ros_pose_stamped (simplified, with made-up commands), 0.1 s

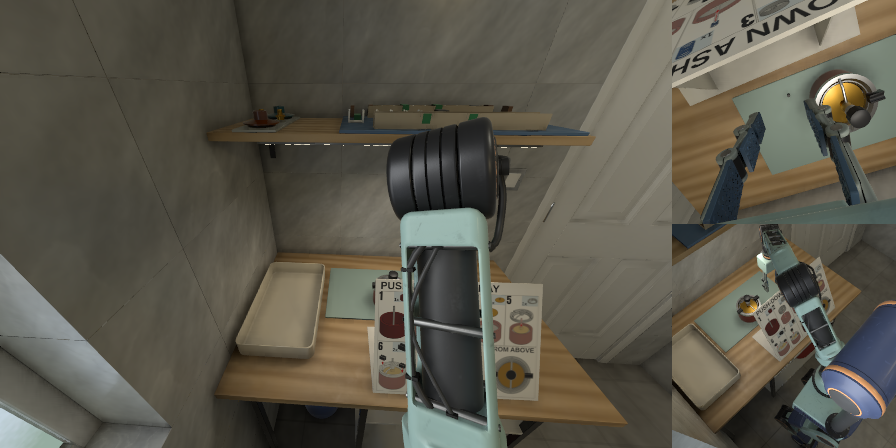R 476 -204 217, 0 0 -100, 24 97 0, 52. Base. Camera 10 128 689, 85 -7 -52, -8 -100 0
pose: {position: {x: 0.4759, y: -0.2038, z: 0.2166}, orientation: {x: 0.122, y: 0.992, z: 0.001, w: 0.001}}
gripper: {position: 0.0520}
base: {forward: 0.0000, left: 0.0000, turn_left: 0.000}

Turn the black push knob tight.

finished: true
